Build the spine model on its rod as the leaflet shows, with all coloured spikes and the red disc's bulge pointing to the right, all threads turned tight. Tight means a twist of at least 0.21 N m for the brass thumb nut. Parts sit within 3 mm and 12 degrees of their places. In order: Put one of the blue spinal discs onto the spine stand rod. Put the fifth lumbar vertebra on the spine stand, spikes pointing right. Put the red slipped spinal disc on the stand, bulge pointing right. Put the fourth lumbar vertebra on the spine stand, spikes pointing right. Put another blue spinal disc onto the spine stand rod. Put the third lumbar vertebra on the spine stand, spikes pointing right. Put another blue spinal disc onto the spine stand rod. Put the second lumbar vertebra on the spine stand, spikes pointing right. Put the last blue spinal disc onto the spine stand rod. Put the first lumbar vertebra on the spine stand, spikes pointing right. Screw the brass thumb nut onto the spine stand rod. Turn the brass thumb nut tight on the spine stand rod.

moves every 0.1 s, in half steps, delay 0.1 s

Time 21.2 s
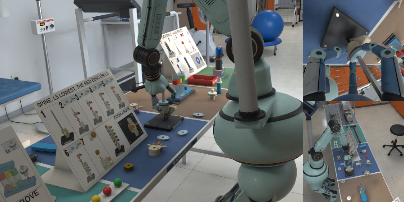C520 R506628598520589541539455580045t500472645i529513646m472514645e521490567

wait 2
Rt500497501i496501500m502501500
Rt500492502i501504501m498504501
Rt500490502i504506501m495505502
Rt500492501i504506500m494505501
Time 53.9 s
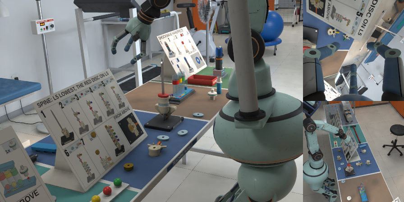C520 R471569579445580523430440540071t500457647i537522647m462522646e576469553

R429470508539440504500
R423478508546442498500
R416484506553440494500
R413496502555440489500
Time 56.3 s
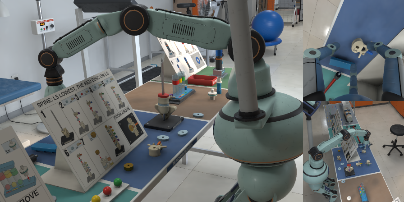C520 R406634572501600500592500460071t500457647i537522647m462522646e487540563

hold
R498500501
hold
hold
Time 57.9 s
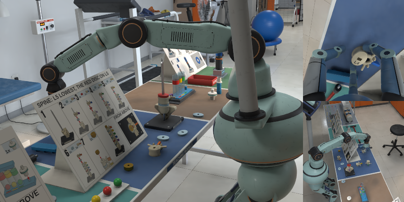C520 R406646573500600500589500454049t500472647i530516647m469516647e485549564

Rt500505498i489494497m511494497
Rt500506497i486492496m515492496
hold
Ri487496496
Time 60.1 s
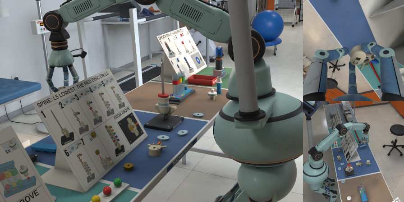C520 R415598575500600501499501400040t500479644i529511646m470513646e499513564

R538434509500580500500
R542436512502582499500
R544442513501582497500
R545446511499580498500
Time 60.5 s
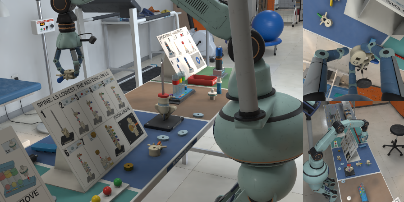C520 R424583578500600501440501420040t500479644i529511646m470513646e508501564

R548448512500580500500
R552450513500582500500
R557454514502582499500
R557458515502582499500
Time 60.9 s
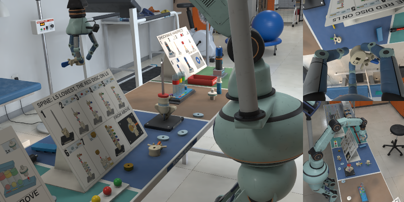C520 R435572580500600501405500469040t500479644i529511646m470513646e519491564

R559460515500582500500
R559466515500580500500
R564468517502582499500
R569470518502582499500
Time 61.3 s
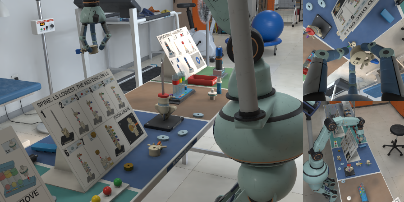C520 R448563584500600501405500530040t500479644i529511646m470513646e531482564

R571474518500582500500
R573480519500582500500
R576484520502582499500
R577488520502580499500
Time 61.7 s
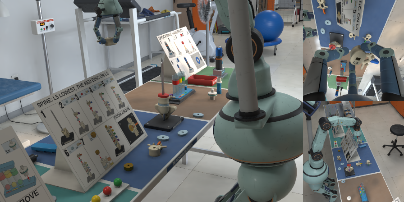C520 R463558588500600501440499580040t500479644i529511646m470513646e544476562

R584494522500580500500
R591502524500580500500
R596514524502580499500
R598528526502580499500
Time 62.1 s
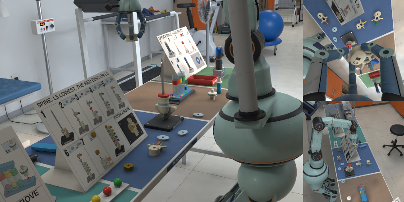C520 R482556593500600501497499600040t500479644i529510646m470513646e559471558

R596552524502572499500
R584568522502556499500
R555566514502534499500
R523550505
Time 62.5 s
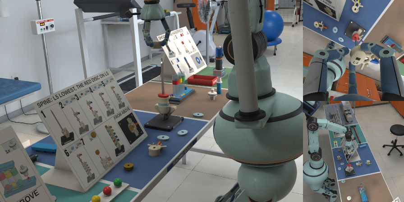C520 R502567598500600502549498587040t500479644i529510646m470513646e569469553

R507528502
hold
R500500500
hold
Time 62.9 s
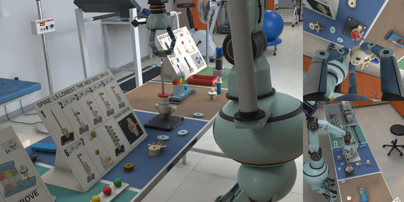C520 R506574599501600502553498585040t500479644i529510646m470513646e568469554

hold
hold
hold
R500502500503502497500
R500506500507504496500
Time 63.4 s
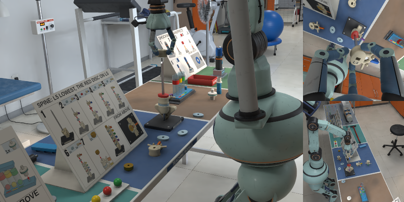C520 R506574599501600503553497585040t500479644i529510646m470513646e568469554

R500506500505504496500
R500504500
R500504500
R500504500
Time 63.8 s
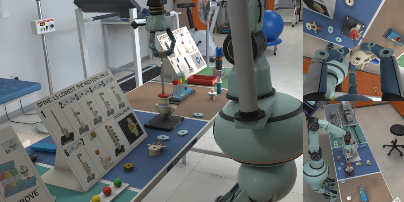C520 R506575599503600505555494583040t500479644i529510646m470513646e567469554

hold
R500502500
R500504500
hold
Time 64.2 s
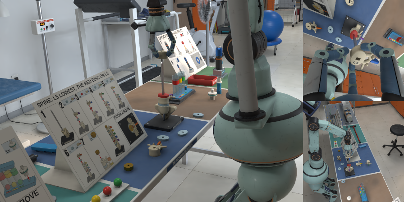C520 R506576599503600505555494583040t500479644i529510646m470513646e567469555

R500502500
R500502500
R500504500
R500504500
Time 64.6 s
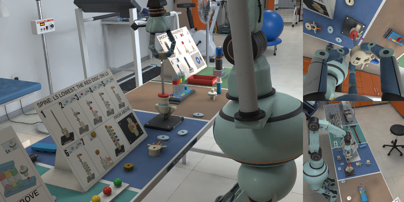C520 R506577599503600505555494583040t500479644i529510646m470513646e566469555

hold
hold
hold
R500514500
R500530500501500497500
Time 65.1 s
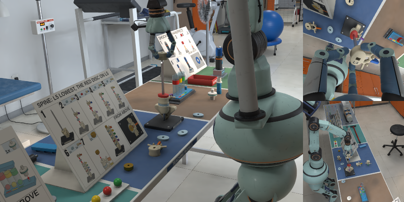C520 R505577599503600505555494583040t500479644i529510646m470513646e566470555

R500534500512500490500
R499532498524500484500
R499532496530500482500
R499532496532500482500
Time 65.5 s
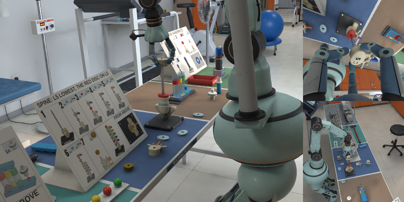C520 R506585599512598517554480582039t500479644i529510646m470512646e561470557

R499536498531500480500
R497540499528500481500
R497548499517500488500
R500556500
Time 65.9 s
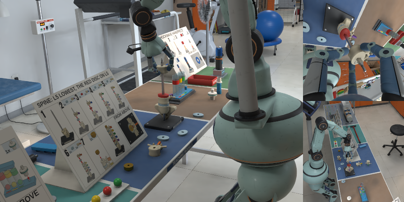C520 R505593599525590537549456575038t500479644i528510646m471511646e550473560

R500560500
R500562500
R500562500501498502500
R502558499
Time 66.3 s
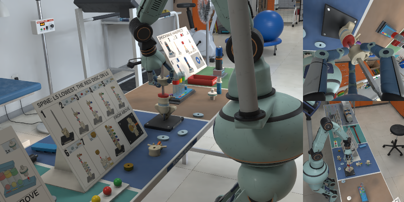C520 R505606599526589538549454574038t500479644i528510646m471511646e539478563

R502540499
R500524500500500500500
hold
R500502500
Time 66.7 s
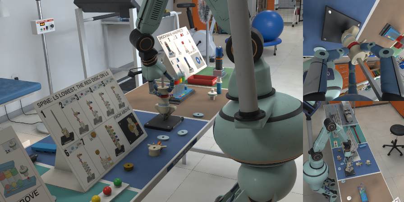C520 R505614599525589538549454575038t500479644i528510646m471511646e531482565

hold
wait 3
R497500499500510500500
R495500497500520500500i489498497m511497497
R497500499500514500500t500496501i493500498m508499498
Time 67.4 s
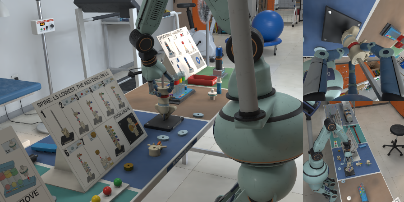C520 R505614599526589537551455573038t500479644i528510646m471511646e531483565

Rt500489503i500504500m501503500
R499498498t500484503i505506501m496506501
Rt500487502i505507501m496507501
Ri504507500m496506500
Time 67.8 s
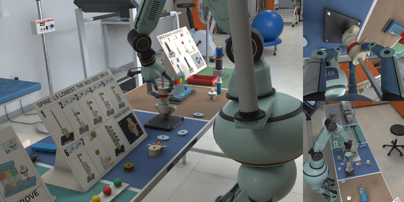C520 R505614598528589535556455570048t500470646i530513646m470514646e530483566

Ri501504500m498503500
Rm500501500
Ri499500500
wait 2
R495492491t500494500i505503500m495503500
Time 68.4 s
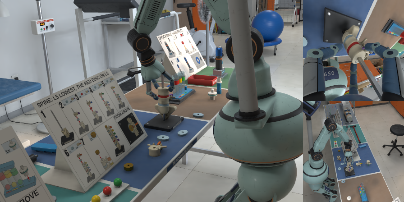C520 R505614598528589536555455570060t500463647i533519646m467519647e530483566

R488482481
R480468471
R473458460498500501500
R468450451492496500500
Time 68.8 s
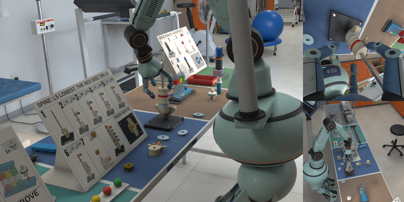C520 R502609593528589536555455570070t500457647i537521646m463522647e532482563

R467446441482490502500
R468444426472482505500
R477452413464478507500
R498490413461474508500
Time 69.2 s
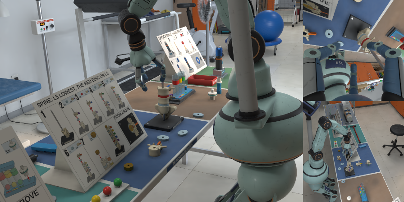C520 R495597579523594524549467581071t500457647i538522646m463522647e540477559

R518530417457470511500
R529564440458470513500
R532582463461472515500
R526582481467478515500
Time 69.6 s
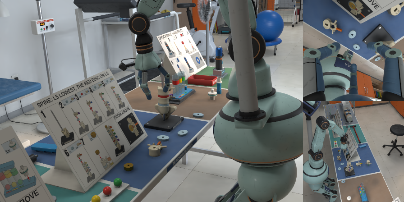C520 R498606562512599499530497595071t500457647i538522646m463522647e545475558

R520574491473480515500
R517568495477484514500
R514562498481486512500
R510558499487488511500
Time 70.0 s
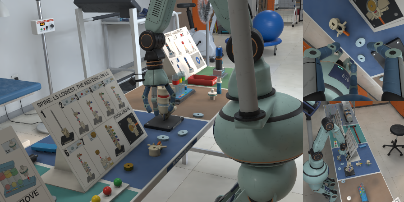C520 R502622559504598481516518597071t500457647i538522646m462522647e536479563

R508556500488488508500
R506554500490490507500
R504556501490492507500
R504548499
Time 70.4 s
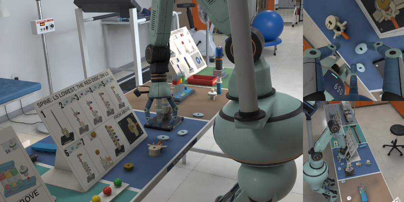C520 R504634559500596473507527596071t500457647i538522646m462522647e525488570

R502536499499498503500
R500520500
hold
R500500500
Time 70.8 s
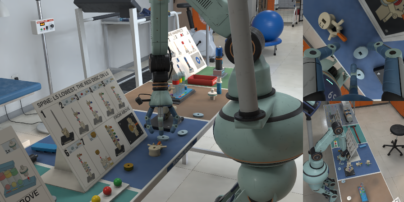C520 R504641559499596471505529596071t500457647i538522646m462522647e517495574

hold
R500500500500502500500
R498502501500512500500
R498504501500524500500
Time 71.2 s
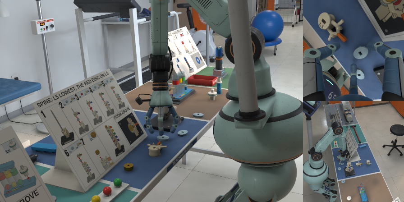C520 R504641559498596471507529595071t500457647i538522646m462522647e517495574

R498506501501530502500
R498506501501532502500
R498506501500532500500
R498506501500532500500
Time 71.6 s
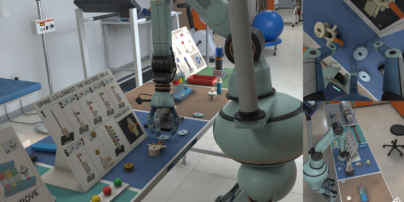C520 R504642559492596472528529592071t500457647i538522646m462522647e517495575

R497506499500530500500
R498506501500528500500
R498508501500518500500
R500508500
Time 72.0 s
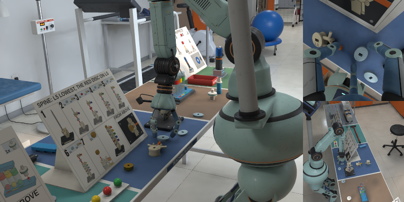C520 R503644559486596475547529583071t500457647i538522646m462522647e516496575

R500508500
R500510500
R498510501
R500510500
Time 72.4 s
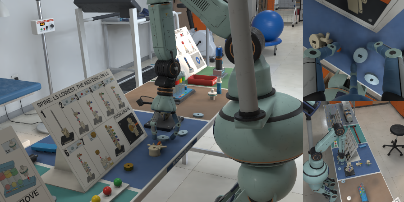C520 R503646559486596475548529583071t500457647i538522646m462522647e514498576

R500510500
R500510500
R499500498
hold
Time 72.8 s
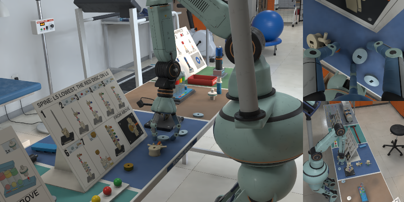C520 R503647559486596475548529583070t500457647i538521646m463521646e513500577

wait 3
Rm499500500
Rt500510500i492496501m508495500
R499502503t500512500i490495500m510494500
Rt500512500i490494500m510494500
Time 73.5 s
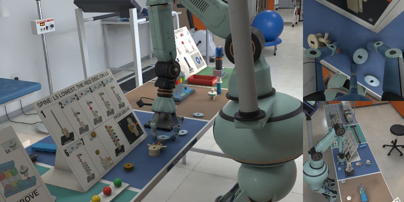C520 R503647559486596475548529583068t500459647i537521646m463521647e513500576

Rt500505500i491495500m505497500
R500502500t500501500i499500500m501499500
Rt500503499i495499498m505498498
Rt500506498i492497497m509496497
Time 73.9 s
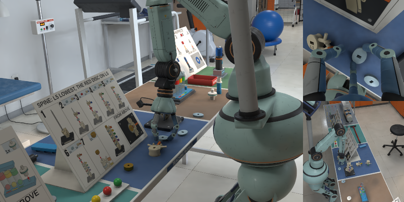C520 R503647559486596475548529583049t500469647i529515647m470516647e513500577

R500502500m509496497
Rt500503499
hold
hold
